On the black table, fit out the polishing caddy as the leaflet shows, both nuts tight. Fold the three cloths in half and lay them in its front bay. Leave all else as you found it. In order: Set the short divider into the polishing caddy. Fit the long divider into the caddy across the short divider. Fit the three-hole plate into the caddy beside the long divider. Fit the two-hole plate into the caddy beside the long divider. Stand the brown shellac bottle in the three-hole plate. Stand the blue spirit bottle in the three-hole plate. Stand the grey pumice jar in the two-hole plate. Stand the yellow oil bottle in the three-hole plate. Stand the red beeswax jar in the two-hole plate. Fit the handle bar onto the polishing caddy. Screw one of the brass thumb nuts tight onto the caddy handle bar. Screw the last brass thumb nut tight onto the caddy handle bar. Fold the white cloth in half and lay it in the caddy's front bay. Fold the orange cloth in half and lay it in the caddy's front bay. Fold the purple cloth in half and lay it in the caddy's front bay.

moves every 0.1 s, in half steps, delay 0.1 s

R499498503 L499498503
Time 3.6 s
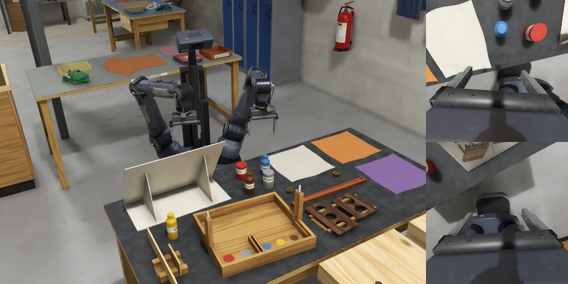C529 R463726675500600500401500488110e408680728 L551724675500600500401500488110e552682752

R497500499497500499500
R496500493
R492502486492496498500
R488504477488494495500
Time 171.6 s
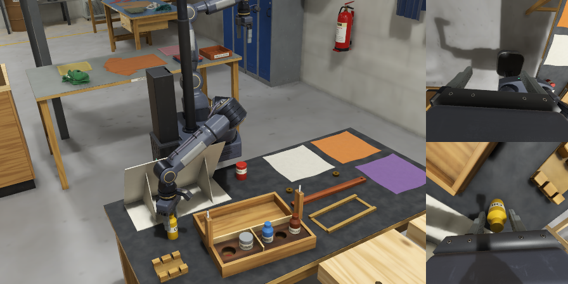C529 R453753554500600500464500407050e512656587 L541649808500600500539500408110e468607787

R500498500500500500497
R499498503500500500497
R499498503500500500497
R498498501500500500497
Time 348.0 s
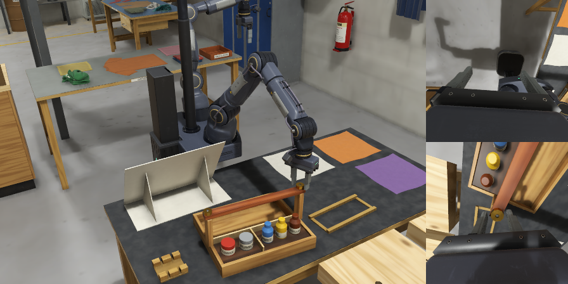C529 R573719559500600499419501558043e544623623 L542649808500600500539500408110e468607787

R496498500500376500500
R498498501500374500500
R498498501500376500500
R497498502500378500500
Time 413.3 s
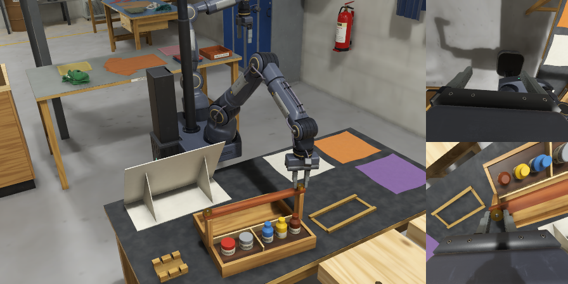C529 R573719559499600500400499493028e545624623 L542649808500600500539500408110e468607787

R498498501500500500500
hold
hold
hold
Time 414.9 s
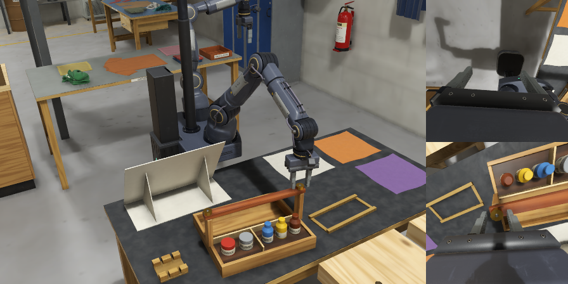C529 R573719559499600500406499466044e544624622 L542649808500600500539500408110e468607787

R498498501500486500500
hold
hold
R497498499
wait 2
R498498501500500500460
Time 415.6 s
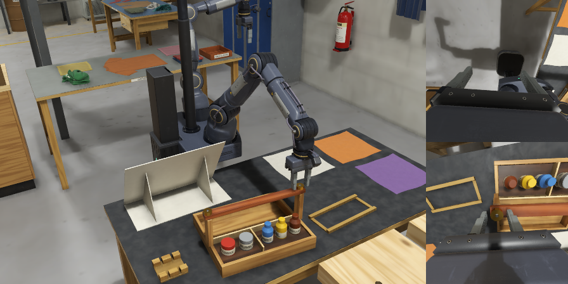C529 R573719559498600500408499460044e544624622 L541649808500600500539500408110e468607787

R498498501500500500460
R497498502500500500460
hold
R498498501499500498460
R497498499
hold
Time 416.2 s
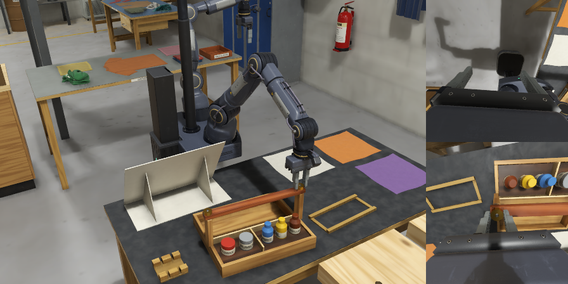C529 R573719559499600500408499460028e544624622 L542649808500600500539500408110e468607787

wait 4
R497498499500500500500
hold
hold
R498498501
hold
hold
R498498501500504500500
R498498501500512500500
R498498501500518500500
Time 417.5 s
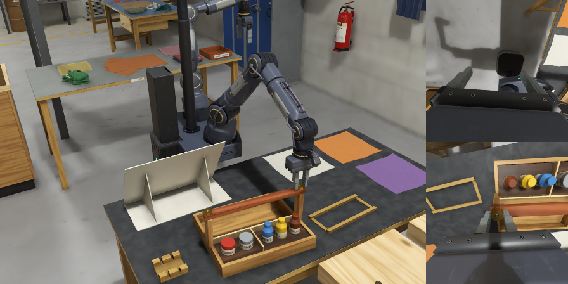C529 R573719559499600500407499464028e544624622 L541649808500600500539500408110e468607787

R497498502500522500500
R497498502500522500500
R497498502500522500500
R497498499500522500500
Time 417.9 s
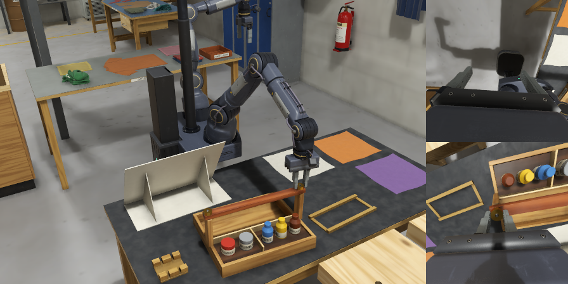C529 R573719559499600500403499476027e545624622 L541649808500600500539500408110e468607787

R497498499500524500500
R497498499500522500500
R497498499500516500500
R498498501500512500500
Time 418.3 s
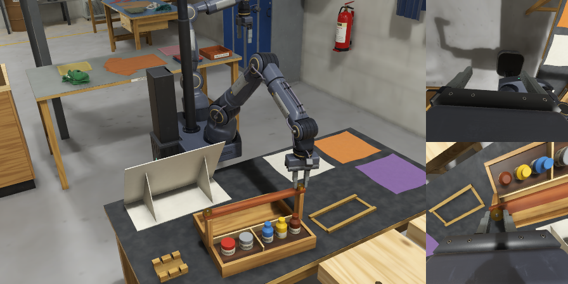C529 R573719559499600501401499489027e545624622 L541649808500600500539500408110e468607787

R498498501500500500500
R498498501500496500500
hold
hold
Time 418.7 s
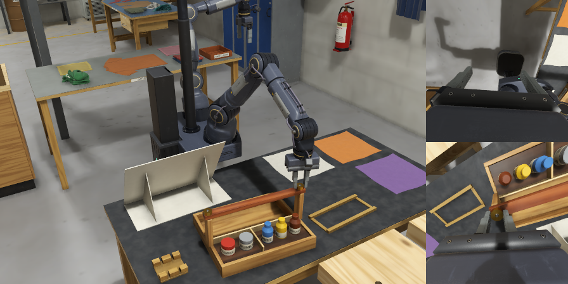C529 R573719559499600501401499489027e545624622 L541649808500600500539500408110e468607787

hold
R497498502500500500518
hold
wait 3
R497498499
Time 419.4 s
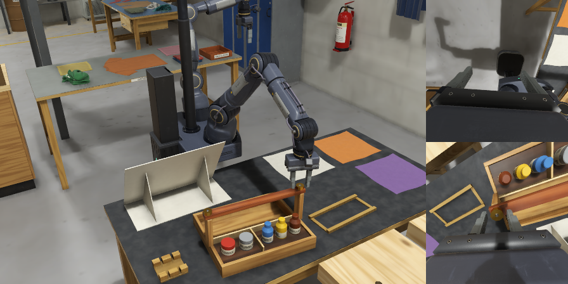C529 R573719559499600501401499489045e545624622 L541649808500600500539500408110e468607787

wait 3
R498492501499498498505 L497502502500502500460
R498486501 L494508501500504500460
R499476505499496498500 L490514503500508500460
R497470511499492498517 L487522505500512500460
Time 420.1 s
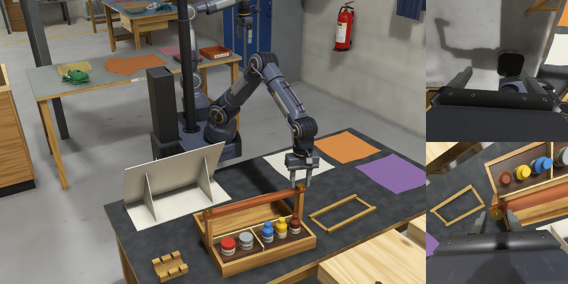C529 R573718559499600501401499488050e544623623 L541651808500600500538500407101e467607787

R497470523499484498500 L485530509500518500473
R497476534499476498500 L482538508500522500500
R498486548500472500500 L480544510499524498500
R498496559500468500500 L478548511499526498500
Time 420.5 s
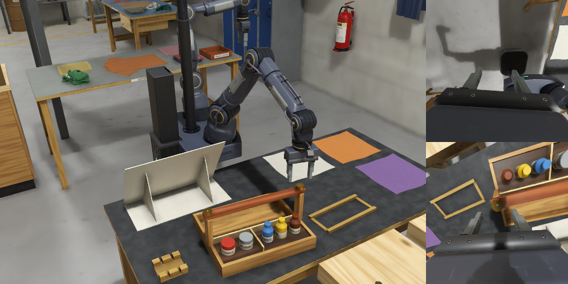C529 R573712565500600500403500475066e539618628 L538658810499600500525500403066e464607787

R498500564500466500500 L477548512500528500500
R498500564500466500500 L478548511500528500500
R497502562500468500500 L478546511500526500500
R498502564500468500500 L477548509500526500500
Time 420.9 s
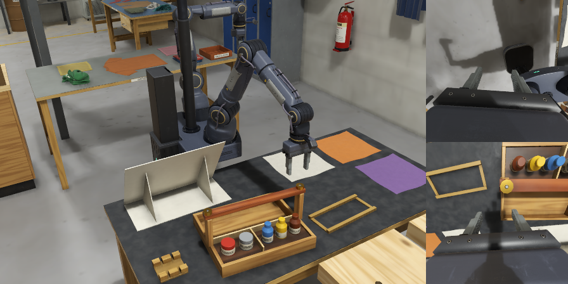C529 R573713576500600500411500455066e534614632 L535667812500600500507500400066e461607786

R497502565500466500500 L477548509500528500500
R497502565500466500500 L478548511500528500500
R497504565500466500500 L478548511500528500500
R499504566500466500500 L478550511500526500500
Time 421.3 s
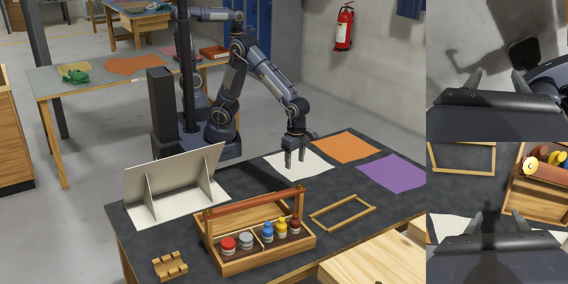C529 R573713590500600499424500435066e527610636 L531677814500600500487500401066e459607785

R499506566501468502500 L478548511502526499500
R499510566501468502500 L478548511502528499500
R500516567502466499500 L479548508500528500500
R501518569502466499500 L479548508500526500500
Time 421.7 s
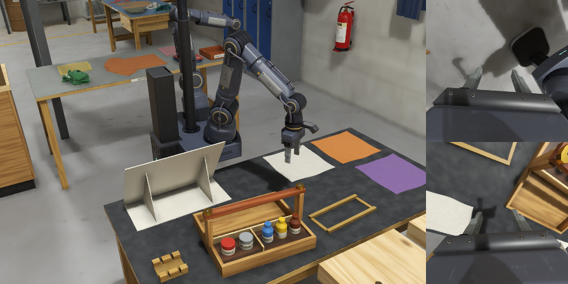C529 R573715603500600499442499418066e522608638 L527688816500600500468500405066e458607785

R500518570500466500500 L478548511500526500500
R500518570500466500500 L478548511500528500500
R499518568500468500500 L480548510500528500500
R501518569500468500500 L479548508499528498500
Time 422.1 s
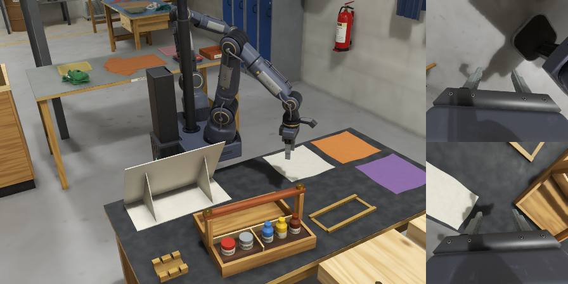C529 R573720620500600500467500406066e519607639 L522699818500600500447500415066e459607786

R501520569500468500500 L479548508500526500500
R501520569502466499500 L478548511500526500500
R500518567502466499500 L480548510500528500500
R499518568500468500500 L477548509500528500500
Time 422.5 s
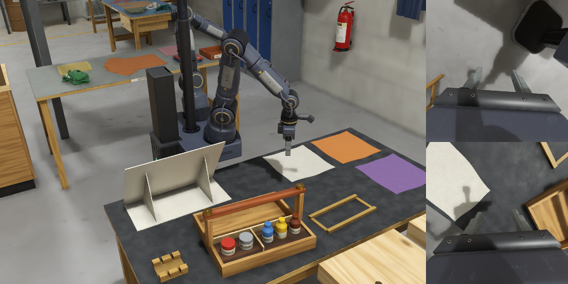C529 R574723633500600500488500401066e521607639 L518709820500600500433500425066e461608787

R500518567500468500500 L479548508502526499500
R501518569500466500500 L480548510502526499500
R501520569500466500500 L480548510500528500500
R499520568501468502500 L480548510500526500500
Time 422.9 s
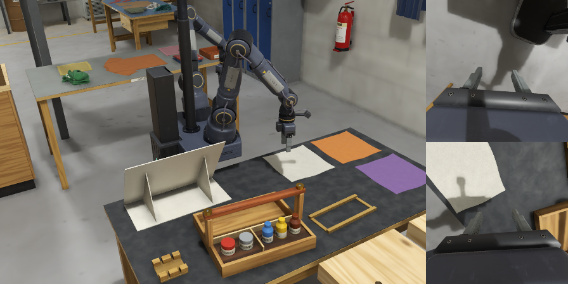C529 R574728649500600499515499401066e527609639 L514720822500600500418500442066e466609791

R501518564503470501500 L479544508500524500500
R500514558502472499500 L481540507500522500500
R500512547500476500500 L484532505500520500500
R500510535500482500500 L489526504502516499500
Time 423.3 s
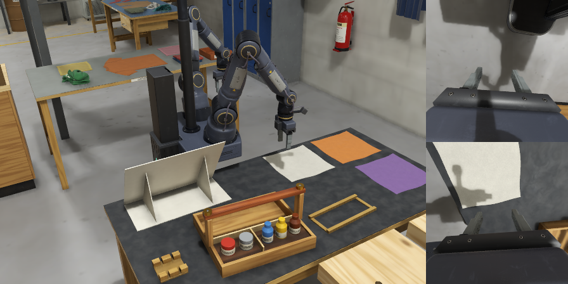C529 R575731661500600500534500406066e533610640 L511729824500600500410500456066e470610795

R499506522502488499500 L492516502502510499500
R498502513 L494508501500504500500
R497500507500498500500 L496502500500502500500
R499500503500498500500
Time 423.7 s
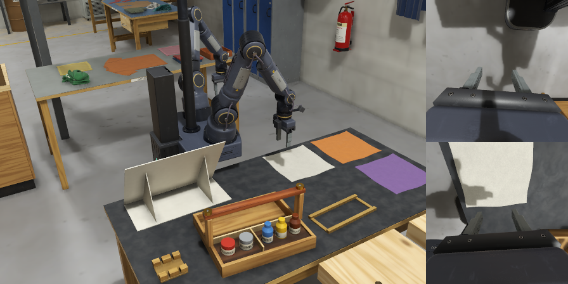C529 R575733667500600500543500410066e536611642 L509733825500600500407500463066e471611797

hold
hold
hold
hold
hold
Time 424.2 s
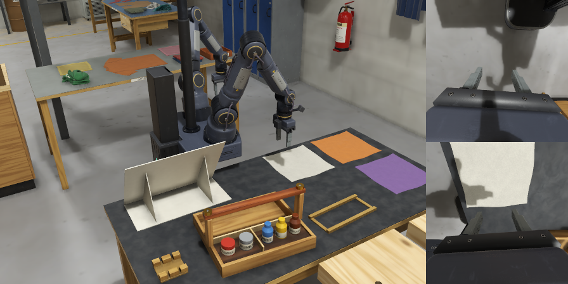C529 R575733667500600500544500410066e537611642 L509733825500600500407500464066e472612797

R499500498 L497498499
L496498498
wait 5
R500498500 B500500499
B500500498
R499500503500498500500 B500501497
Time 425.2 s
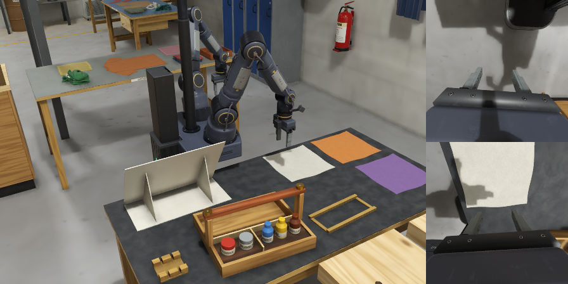C529 R575733667500600500544500410066e537611642 L509733825500600500407500464066e471611797

R500500504 B500501496
R500498504500498500500 B500501495
R500498504500498500500 B501500495
R500500504500498500500 B501501495
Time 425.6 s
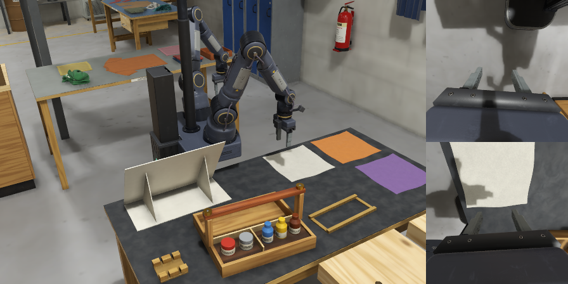C529 R575733667500600500544500410066e537611642 L510733825500600500406500465066e473611797

R503500505500498500500 B500501494
R501500506500498500500 B500501493
R500498507500496500500 L497498499 B500501492
R503500510500496500500 B501501492
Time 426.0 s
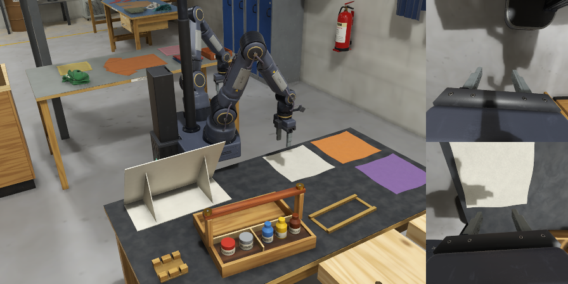C529 R575733667500600500544500410066e537611641 L512733824500600500406500467066e474611797

R506500510500496500500 B501501491
R506498510500496500500 B501502490
R503498510502496499500 B500502489
R503498512502496499500 B500502490
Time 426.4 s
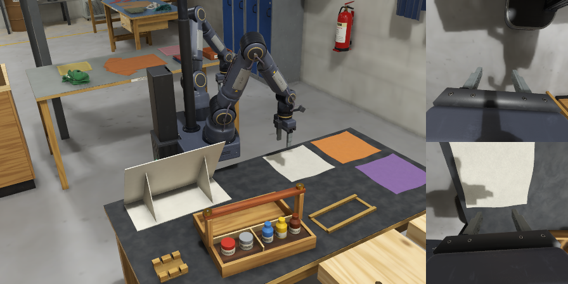C529 R576733667500600500544500410066e537612641 L515733824500600500405500469066e476611798

R504500511500494500500 B500502489
R505500513 B501502488
R505500513500494500500 B501502487
R506498515500494500500 B501502486
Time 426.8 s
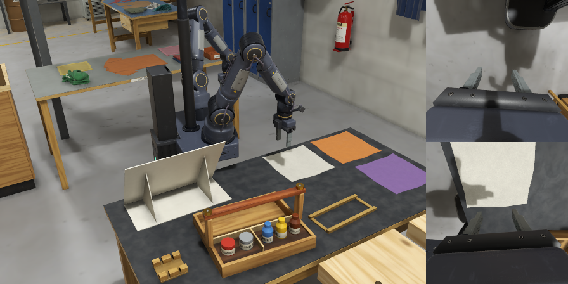C529 R575733667500600500544500410066e536612641 L519733824500600500404500472066e479611799

R506498515500494500500 B501502485
R505498516500494500500 B501502485
R507500517500494500500 B501502485
R508500518499494498500 B501502484
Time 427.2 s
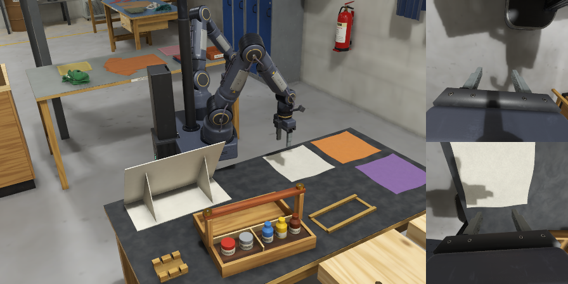C529 R575733667500600500545500410066e536613640 L525733822500600500403500477066e484611800

R508498518501494497500 B501503484
R508498518502492499500 B501503483
R507498519500492500500 B501503483
R507500519500492500500 B501502482
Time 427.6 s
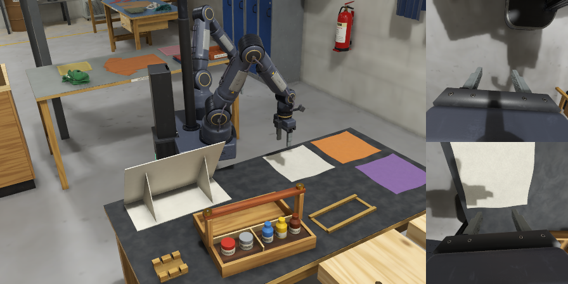C529 R576733668500600500545500411066e535613640 L529733821500600500402500481066e488611800

R508500518500492500500 B501503481
R510500520500492500500 B501503481
R509498523500492500500 B501503481
R509498523500492500500 B501503480
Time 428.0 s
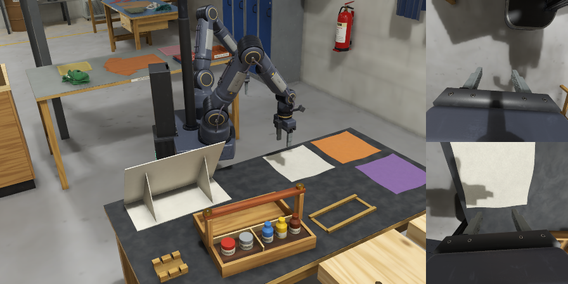C529 R576733668500600500545500411066e534615639 L536733819500600500401500487066e494611800

R509500523500492500500 B501503479
R509500523502492499500 B501503479
R510498524502492499500 B501503479
R510498524500492500500 B501503478
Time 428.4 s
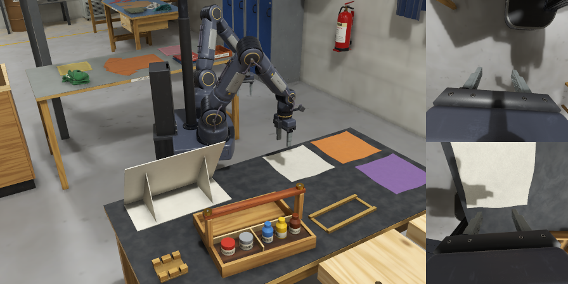C529 R576733668500600500545500411066e533616639 L543733816500600500400500493066e500611800

R510498524500490500500 B501504478
R512500523500490500500 B501504478
R511500526500490500500 B501504477
R511498526500490500500 B501503476
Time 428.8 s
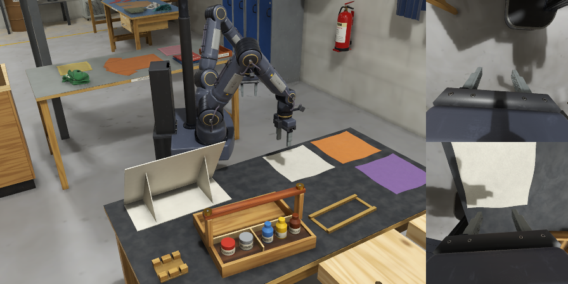C529 R576733668500600500545500411066e532617638 L550733813500600500400500500066e506611800

R511498526500490500500 B502503476
R511500526500490500500e518510503 B502504476
R514500527500490500500 B501504476
R512500528500490500500 B501504475
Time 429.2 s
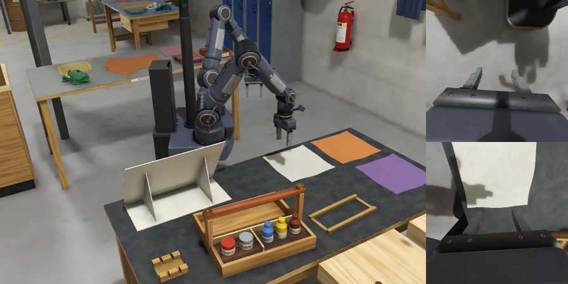C529 R576733668500600500546500411066e531618638 L556733810500600500400500506066e511611800

R510498529502490499500 B501504475
R511498526502490499500 B502504475
R510498529500490500500 B502504475
R512498528499490498500 B502504475
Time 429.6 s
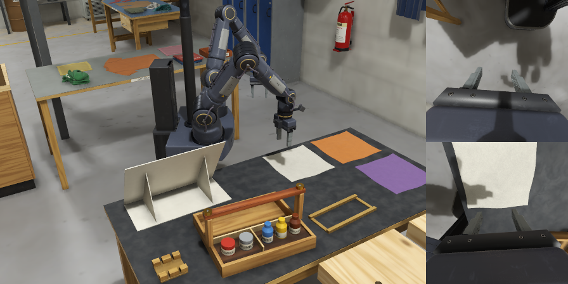C529 R576733669500600500546500411066e529620637 L564733805500600500401500513066e517611799

R512500528500490500500 B501504475
R510500529500490500500 B501504474
R513498530500490500500 B501504474
R513498530500488500500 B502504474
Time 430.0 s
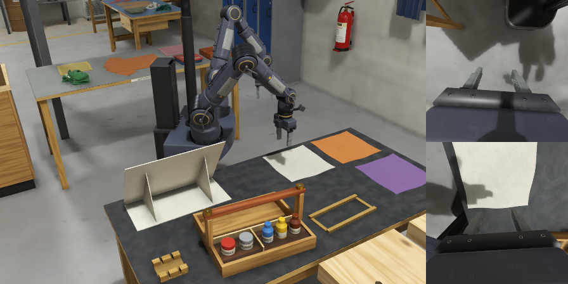C529 R576733669500600500545500411066e528621638 L572733800500600500402500521066e525611796

R513498530502488499500 B502504474
R512500528502490499500 B501504473
R510500529500490500500 B501503474
R511498531499488498500 B501504473
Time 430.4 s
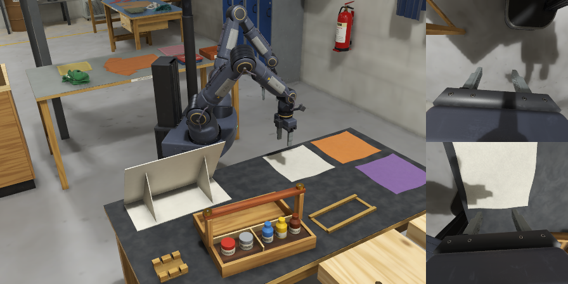C529 R576733669500600500546500411066e526623638 L579733794500600500404500529066e532611794

R513498530500488500500 B502504474
R513498530500490500500 B502504473
R511500531500490500500 B502504474
R510500529500490500500 B501504474
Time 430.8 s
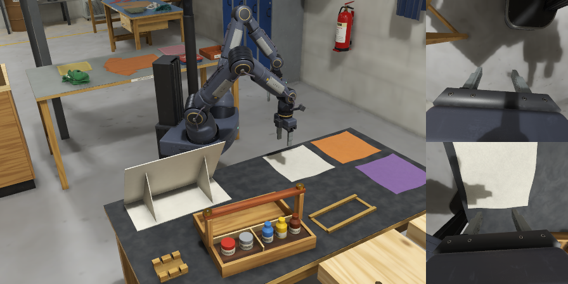C529 R577733669500600500546500411066e525624638 L584733788500600500406500535066e537611792

R511498531500488500500 B501504474
R511498531500490500500 B501504474
R512500528502490499500 B502504474
R513498530502490499500 B502504473
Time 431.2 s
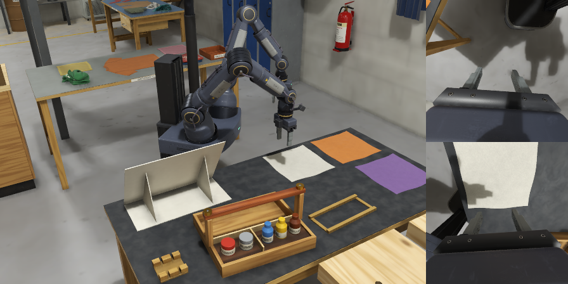C529 R576733670500600500546500411066e523626639 L591733780500600500410500543066e545611788

R510498529500488500500 B502504474
R510498529499488498500 B501504474
R510500529499490498500 B501504475
R510500529500490500500 B501504474
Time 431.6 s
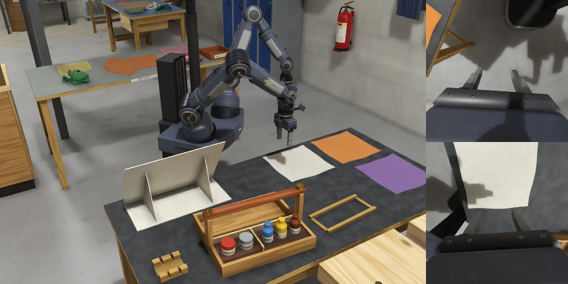C529 R577733669500600500547500412066e521627640 L596733773500600500413500550066e551611784

R511498531500490500500 B502504474
R512498528500490500500 B502504475
R512498528500490500500 B501504475
R510498529502490499500 B501504475
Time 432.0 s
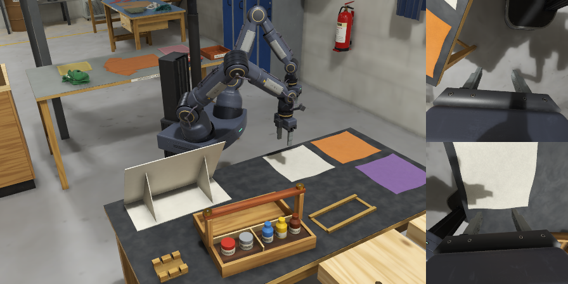C529 R577733670500600500546500411066e520628641 L600733766500600500417500556066e555611781

R509500527502490499500 B501503476
R511500526500490500500 B502503476
R511498526500490500500e516510507 B501504477
R509498527500490500500e515510505 B501504477
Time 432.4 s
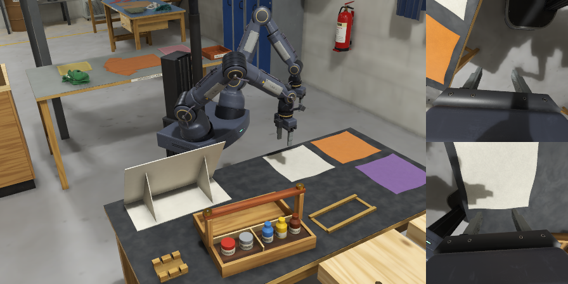C529 R577733670500600500547500412066e519630642 L604733759500600500421500562066e560611776

R508500525499490498500 B501504477
R508498525499490498500 B502503477
R510498524500492500500 B502503478
R511498526500492500500 B501503478
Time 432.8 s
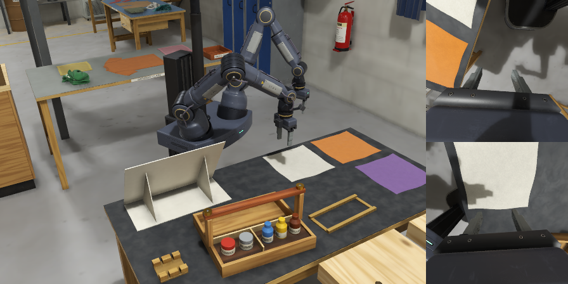C529 R577733670500600500547499412066e517632643 L608733750500600500426500567066e566611770

R508500525500492500500 B501504478
R506498526500490500500 B501504479
R507498524502490499500 B501503479
R509498523502492499500 B501503480
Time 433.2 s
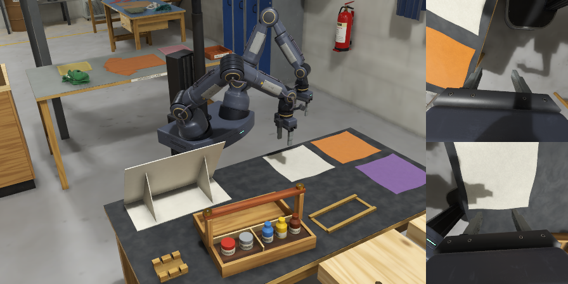C529 R577733670500600500547500412066e516633644 L610733744500600500430500572066e570611766

R508498521500492500500 B501503480
R508500521500492500500 B501503481
R506500522500492500500 B501503481
R505498520499492498500 B501503481
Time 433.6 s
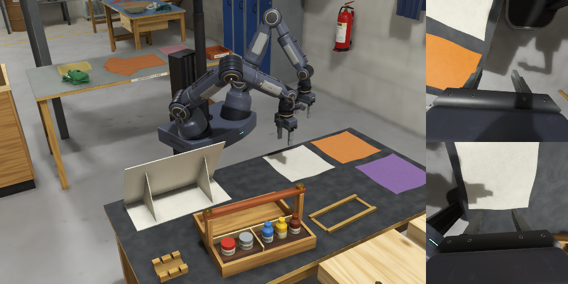C529 R577733670500600500547500412066e515634645 L612733737500600500435500576066e573611762

R508498521499494498500 B501502482
R507498519500494500500 B501502483
R505498520500494500500 B501503484
R505498520500492500500 B501503484
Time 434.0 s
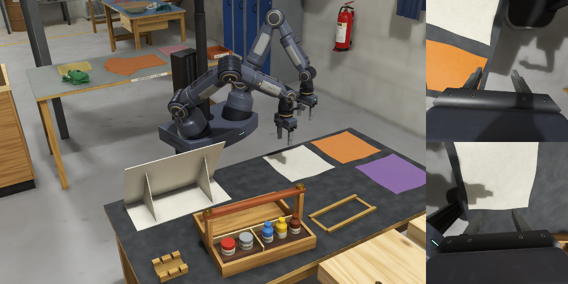C529 R577733670500600500547500412066e514635646 L613733731500600500438500579066e575611759

R507498519500492500500 B501502484
R505500516500494500500 B501502485
R504500514502496499500 B501502486
R505498516500494500500 B501502486
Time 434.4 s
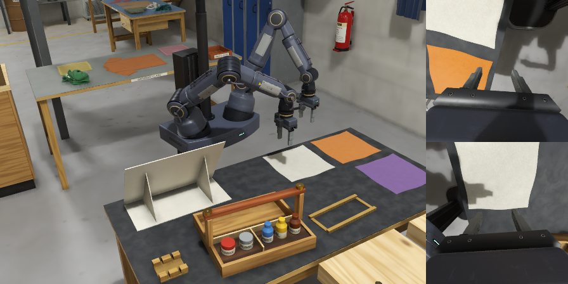C529 R577733670500600500547500412066e513636647 L614733725500600500443500582066e578611754

R505498516500494500500 B501502486
R505498516500494500500 B500502487
R504498514500496500500 B500502489
R502498515499496498500 B501502489
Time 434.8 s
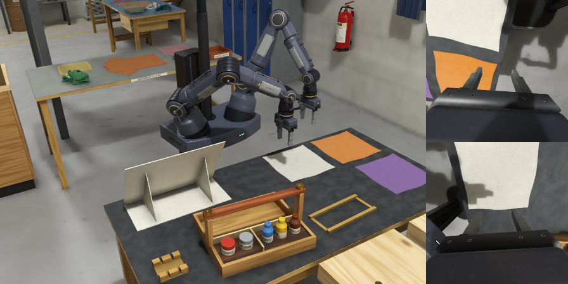C529 R577733670500600500548500412066e513636648 L615733721500600500445500584066e579611752

R503500512499496498500 B501502489
R503500510500496500500 B500502490
R503498512500496500500 B500501490
R501498513500496500500 B501501491
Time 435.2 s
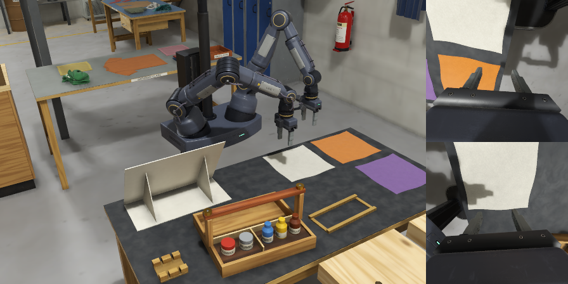C529 R577733670500600500547500412066e512637649 L615733718500600500448500585066e581611750

R501498509 B501501492
R501498506502498499500 B500501493
R501498509502496499500 B500501493
R500498507 B500501494
